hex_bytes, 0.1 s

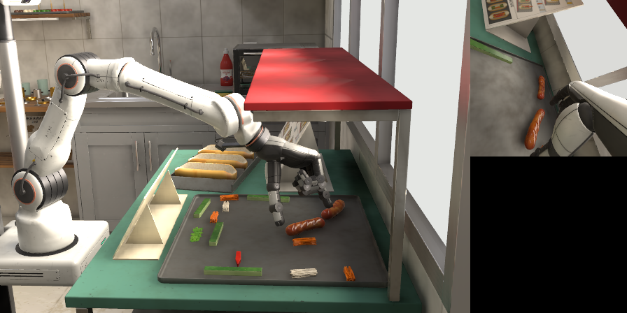R 152 479 1236, 26 92 -30, 85 -7 52, 85, tips 22 -6 176, 21 139 178, 9 62 106, -14 57 94, -30 56 84. Base. Camera 540, -1 27 96, 100 2 0

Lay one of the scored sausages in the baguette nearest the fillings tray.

8098018198158157F9607800800800800800800800800800800800800800800800800800800
